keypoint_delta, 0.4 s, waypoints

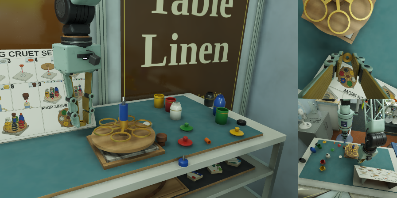R -214 309 711, -1 100 0, -67 0 -75, 28. Camera 381, 1 32 95, 100 -3 0

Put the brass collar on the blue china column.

R546395478496501497508501499
